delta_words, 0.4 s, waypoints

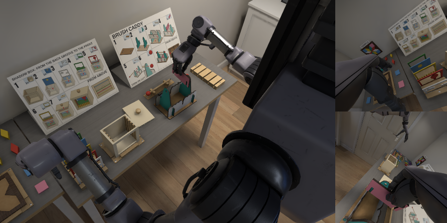R 105 789 852, -5 100 -4, -76 -7 -65, 0, tips 15 39 124, 21 54 125, 5 54 125, -12 43 56, -28 40 51. L -343 737 347, 0 100 0, 78 0 -63, 96, tips 15 12 123, 26 -105 124, 5 -106 125, -16 -106 122, -40 -102 103. Base. Camera 1828, 4 79 61, 100 -5 0

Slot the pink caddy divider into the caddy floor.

R left 12 down 60 near 8 ccw 2t504528487i499486494m500486492r500500500l500500500 L right 0 tipaway 0 B500500500
